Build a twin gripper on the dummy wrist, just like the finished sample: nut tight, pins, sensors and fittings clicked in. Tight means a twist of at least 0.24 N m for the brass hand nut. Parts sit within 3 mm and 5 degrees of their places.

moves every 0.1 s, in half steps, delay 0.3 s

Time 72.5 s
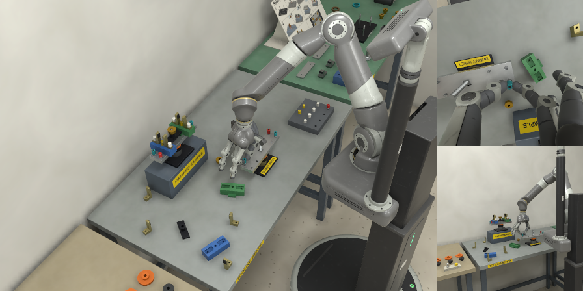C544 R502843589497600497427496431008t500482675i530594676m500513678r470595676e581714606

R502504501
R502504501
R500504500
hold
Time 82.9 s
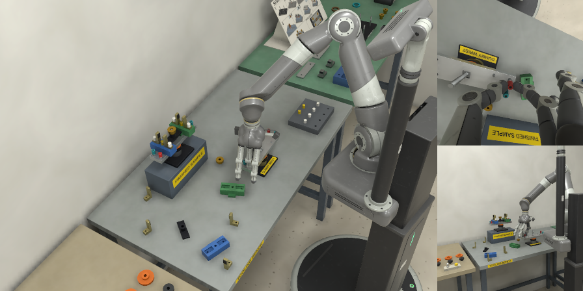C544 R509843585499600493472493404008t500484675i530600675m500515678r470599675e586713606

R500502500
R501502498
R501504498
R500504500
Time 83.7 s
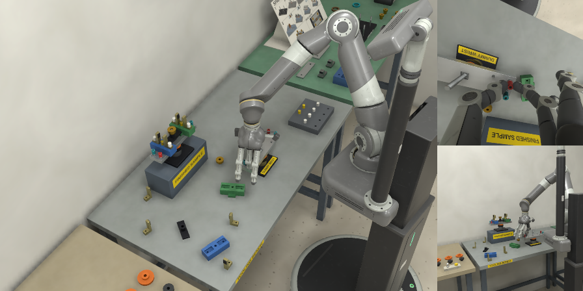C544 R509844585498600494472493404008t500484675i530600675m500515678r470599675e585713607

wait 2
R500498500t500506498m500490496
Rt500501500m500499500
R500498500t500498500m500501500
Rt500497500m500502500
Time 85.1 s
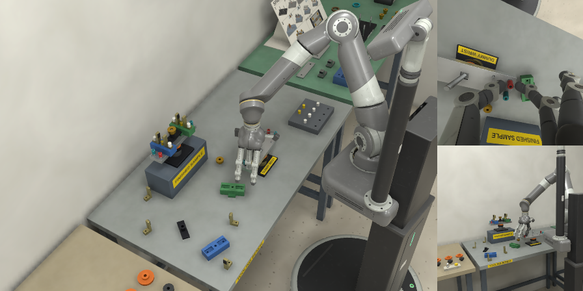C544 R509844585498600493472493404019t500478675i530610668m500520678r470611668e585713607

R499474497500506500500t500487500i500506495m500513500
R495478496500510500500t500479500m500520500r500502498
R490482493500518500500t500474500m500525500
R484484491501528498500t500472500m500527500r500502498
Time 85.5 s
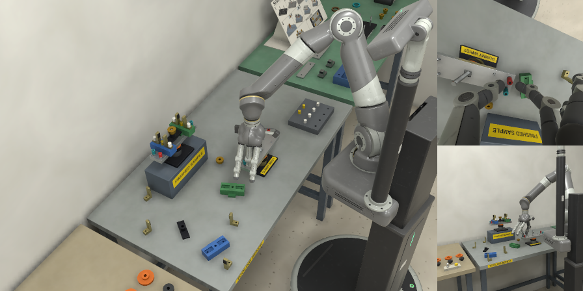C544 R509839585498600494470493405028t500474676i530623658m500525678r470624658e588711604

R480486487503536499500t500474500m500525500r500503497
R475492482503540499500
R475496482501544498500
R474500484501546498500
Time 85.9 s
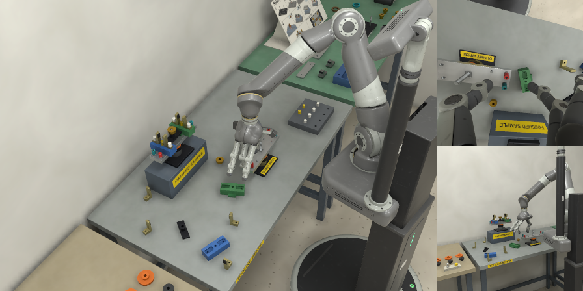C544 R505835583497600495452494413088t500444677i530624657m500556678r470622659e587709600

R476502485503546499500
R479506484503546499500
R479508484502546501500r500504496
R478510486500546500500
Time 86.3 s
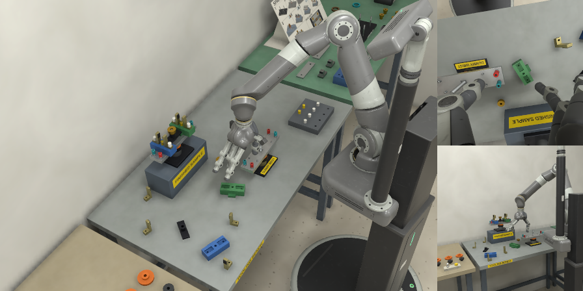C544 R500835579498600497424497435106t500435676i530624657m500564678r470622659e581709596

R478512486501546498500
R480514487501546498500e472512494
R480516487501546498500
R482518487500542500500
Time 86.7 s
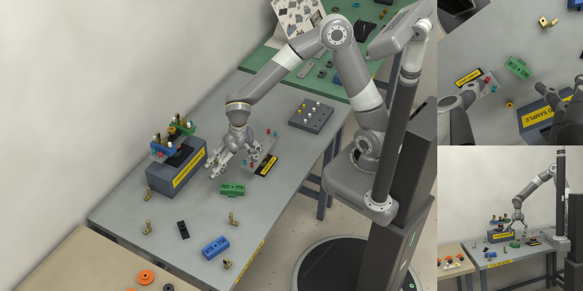C544 R495837577498600499408498462106t500435676i530624657m500564678r470622659e576710593

R483520488500536500500
R486520492501532498500
R490520493501526498500
R493520495500520500500
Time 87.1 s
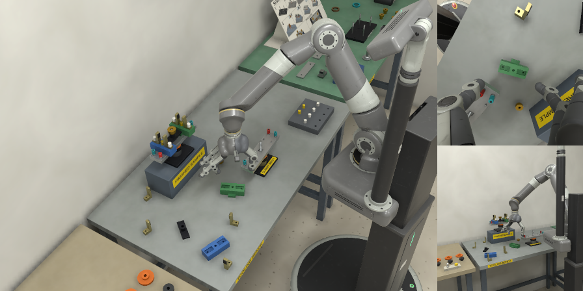C544 R491842573499600500400499498106t500434676i530624657m500564678r470622659e568713591

R496522498499512502500
R498528499
R500536500
R500540500502500501500
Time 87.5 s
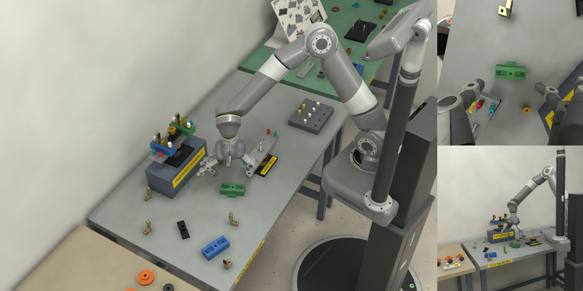C544 R489846572500600500401500514106t500434676i530624657m500564678r470622659e564716590

R500538500
R500530500500500500500
R502522501
R500514500
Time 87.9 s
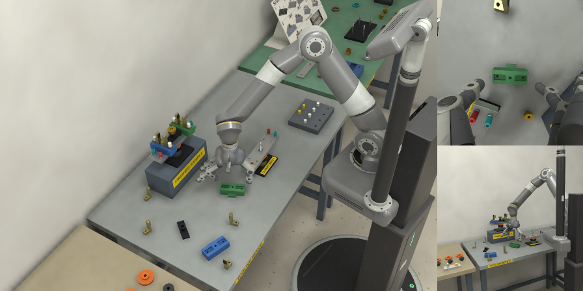C544 R489855572500600500401500515106t500434676i530624657m500564678r470622659e559719591

hold
hold
R502500501
hold
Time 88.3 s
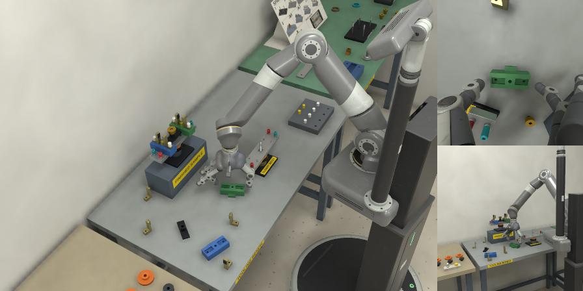C544 R489858572500600500401500515106t500434676i530624657m500564678r470622659e557721591

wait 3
R500508500
R500516500
R500526500
R500532500t500504500m500496500r500503498
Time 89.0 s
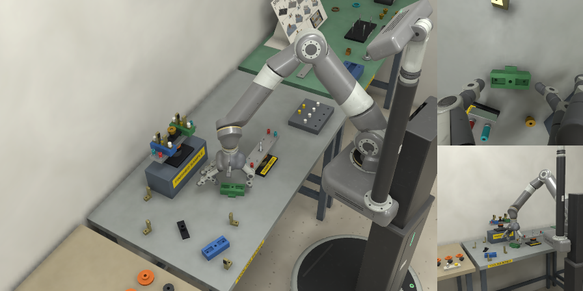C544 R489858572500600500401500515106t500434676i530624657m500564678r470622659e557721591

R502528501t500505500m500495500
R501518503m500495500
R500508500m500495500
Rm500495500
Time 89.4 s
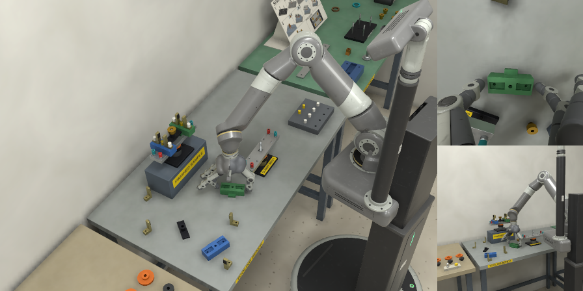C544 R489864572500600500401500515103t500436676i530624657m500562678r470623658e554723592

Rt500502500m500495500
Rt500503500m500501500
Rt500504500m500501500
Rt500499500m500498500
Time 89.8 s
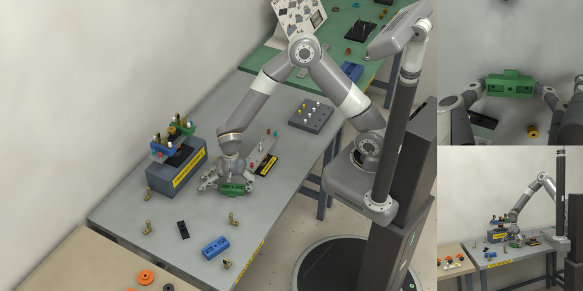C544 R489866572500600500401500515094t500439676i530624657m500557678r470625657e553725592

Rt500508500i500497503m500483499r500497503
Rt500518499i500493506m500468496r500493506
R500498500t500527497i500493506m500459493r500493506
R502486501t500527497i500492506r500492506
R502470501t500530496i500492506m500459491r500492506
R500442500i500492506m500459492r500492506e532474501
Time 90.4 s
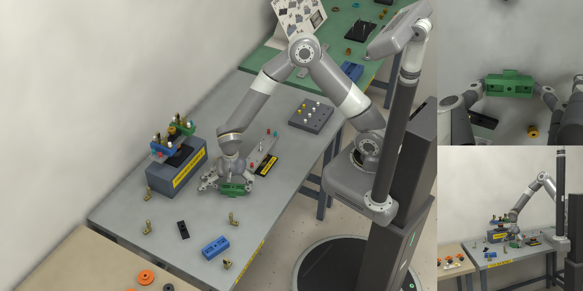C544 R489866572500600500401500515091t500440676i530622659m500554678r470622659e553725592

R501416503i500492505r500492505
R506400511500504500500t500528497i500492505r500492505
R515396520500510500500i500492505m500458491r500492505
R531398540498514499500i500492505r500492505
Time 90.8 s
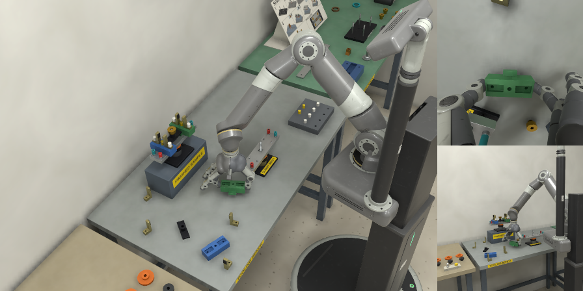C544 R489860572500600500401500515089t500442676i530612667m500554678r470612667e557721592

R544404559499516497500i500493504r500493504
R555420574501518498500
R563442585501520498500
R570466594499522497500
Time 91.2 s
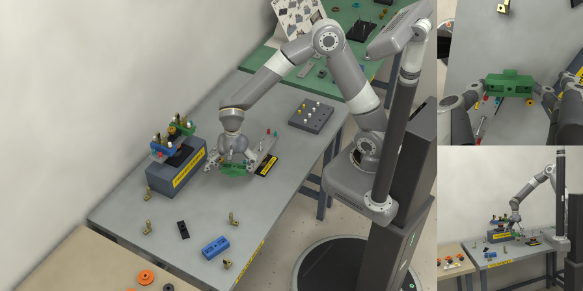C544 R494835579499600500403499523089t500442676i530601674m500554678r470602673e577708587

R572484600499522497500
R574504600501522498500t500528497i500499500r500498500
R573520596501520498500
R563534585500516500500i500499500r500498501e516504527
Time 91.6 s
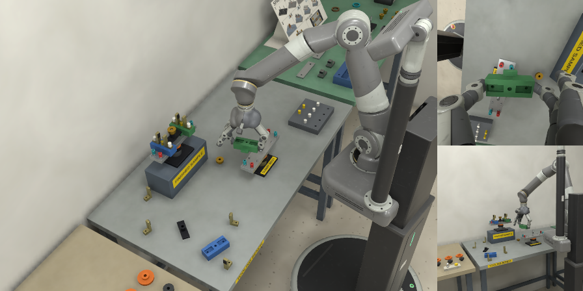C544 R508824598500600500407500537089t500442676i530598675m500554678r470599675e592701582

R550546570500512500500i500497501r500498501
R533552543
R514550517503504499500
R505540504503502499500
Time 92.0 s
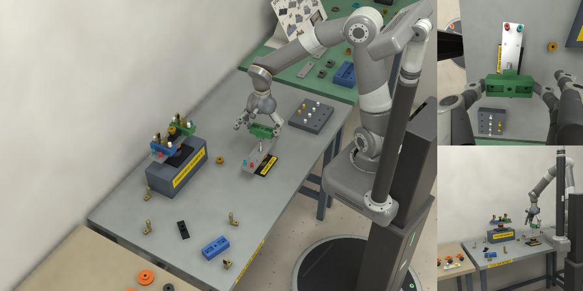C544 R523830618500600500413500550089t500442676i530597675m500554678r470597675e596702587

R502528501
R500512500
hold
hold
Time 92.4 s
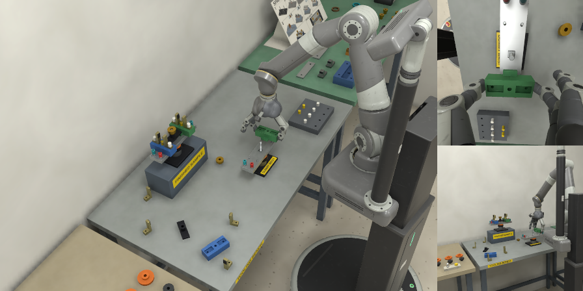C544 R526840622500600500415500552089t500442676i530595676m500554678r470595676e593704593

hold
hold
hold
hold
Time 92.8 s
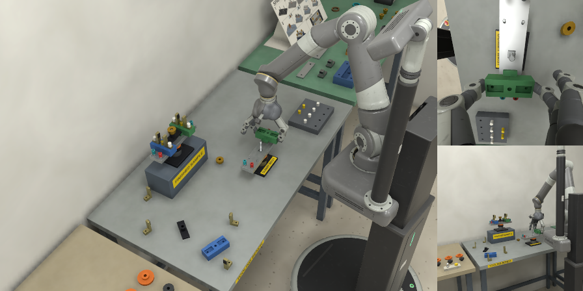C544 R526841622500600500414500552089t500442676i530595676m500554678r470595676e592705593

R500502500
R498504499502502501500
R498506499
R500506500502500501500
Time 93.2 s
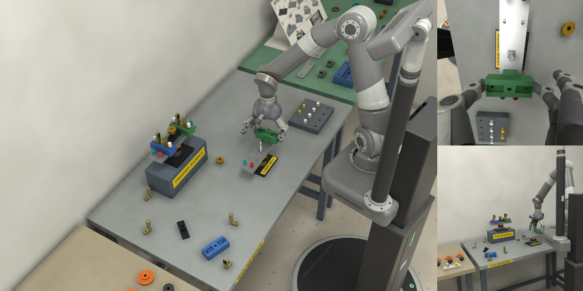C544 R526841622500600500414500552089t500442676i530595676m500554678r470595676e592705593

R502506501
R500506500
R500504500
R500504500
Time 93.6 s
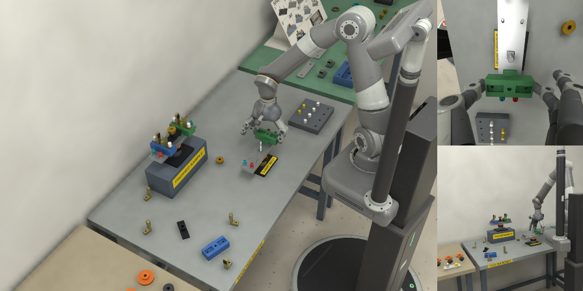C544 R526843622500600501415499552089t500442676i530595676m500554678r470595676e592705594

R501504498
R501504498
R500502500500502500500
R502502501
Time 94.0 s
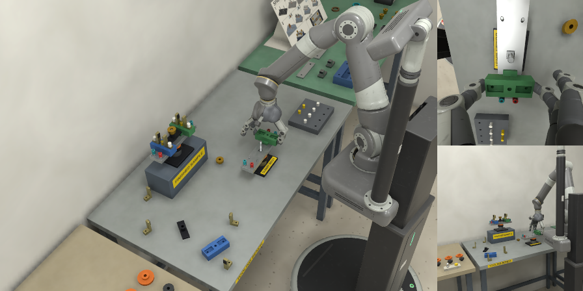C544 R526845622500600502415499552089t500442676i530595676m500554678r470595676e591705594

R502502501
R501502498
hold
hold
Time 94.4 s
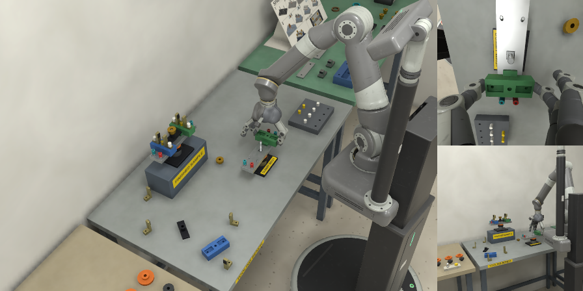C544 R526846622500600502415499553089t500442676i530595676m500554678r470595676e591706595

hold
Rt500515499m500478498
Rt500499500m500499500
Rt500498500m500501500
Rt500497500m500502500
Rt500497501m500503500
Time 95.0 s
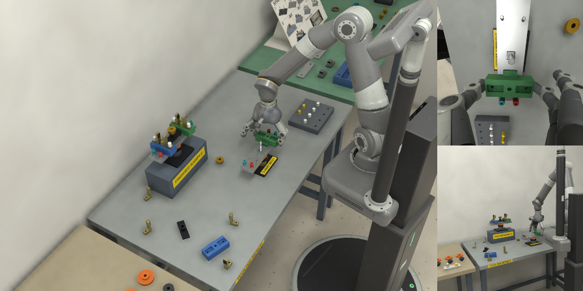C544 R526846622500600502415499553091t500441676i530595676m500555678r470595676e590706595

Rt500490501i500509496m500511500r500509496
Rt500488500i500519490m500514500r500517491
Ri500519489m500510500r500517490
R500492500t500496499i500515490r500516490
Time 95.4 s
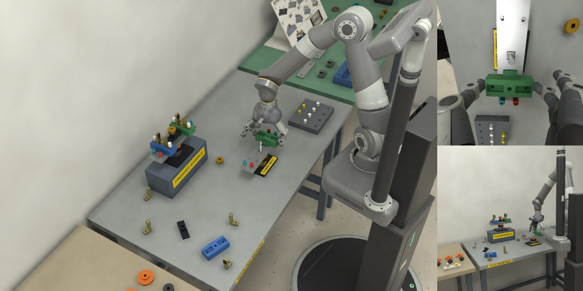C544 R526846622500600502415499553101t500436677i530596676m500560678r470597676e590706595

R500478500t500498500i500514489m500500499r500516488
R497468492t500504500m500496500
R491464481500496500500t500504500m500495500
R481470454500490500500t500505499
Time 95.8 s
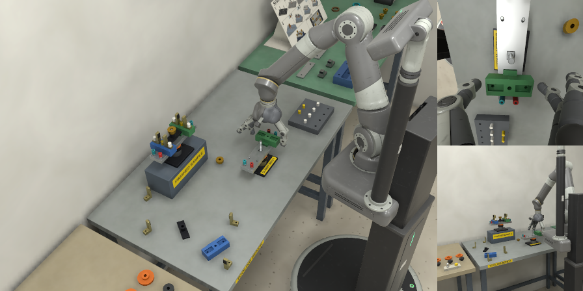C544 R526843622500600501415499553119t500427676i530618663m500569678r470618663e591705594

R465476426500486500500i500501499
R457486404500478500500t500503500
R451494393498472499500t500499500m500498500
R451500389498470499500t500505501i500499501m500488501r500498501
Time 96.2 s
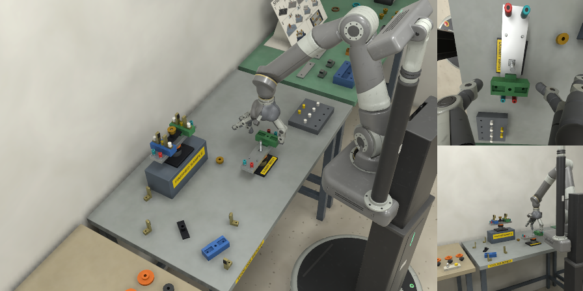C544 R523837614499600502413499549111t500431676i530624657m500565678r470624657e593703589

R449504388498468499500t500500501i500501499m500499500r500500499
R450508390500466500500t500502500i500502498m500502500r500501499
R451512393499464502500i500502498e453518508
R451514393497462501500
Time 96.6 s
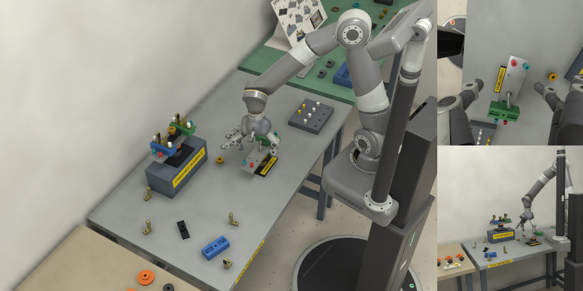C544 R511836588500600501403499526101t500434676i530623659m500558679r470623658e586703584

R453514394497462501500i500503497
R453516394498462499500
R453518394500462500500
R452520396499464502500t500499500
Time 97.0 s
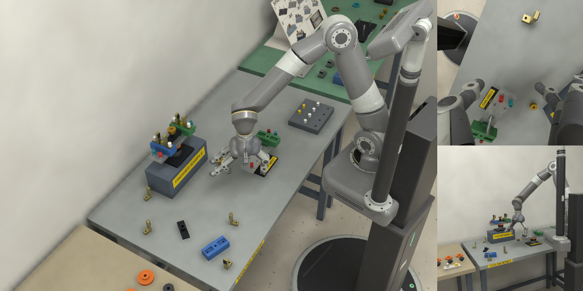C544 R499839564500600501400500498106t500434676i530622659m500563678r470625657e574708584

R453522394499464502500
R451524393499464502500
R450528395497466501500
R452532396497470501500
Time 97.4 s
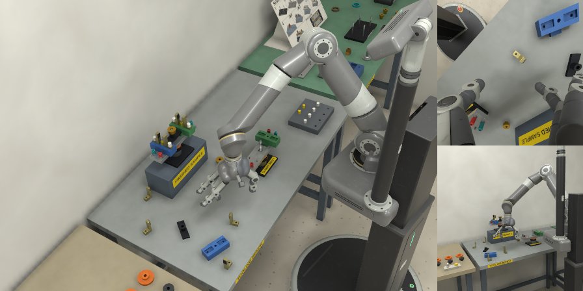C544 R489844540500600501405500469106t500434676i530622659m500563678r470625657e558716580

R454534397499472502500e433560453
R460534408499476502500
R467534426499484502500
R477530453499490502500
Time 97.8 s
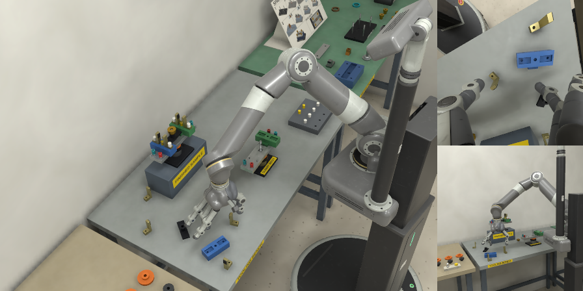C544 R478851517501600500415501447106t500434676i530622659m500563678r470625657e541729570

R488522473499494502500
R494512489
R497504497
R499500502499500502500
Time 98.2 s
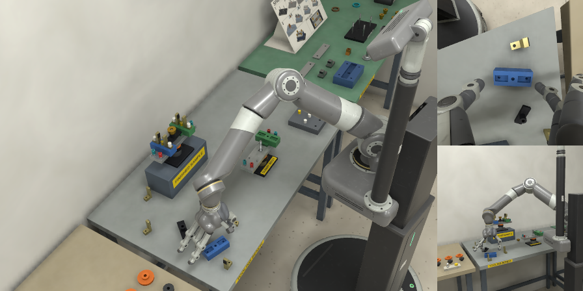C544 R472858505501600501420501439106t500434676i530622659m500563678r470625657e534738563

hold
hold
hold
hold
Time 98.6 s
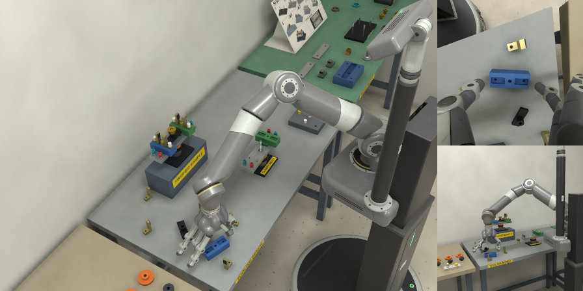C544 R472858504500600500421500439106t500434676i530622659m500563678r470625657e534738563

R500508500
R500516500
R501528503
R501534503t500504500i500502498m500497500
R501528503t500505500m500496500
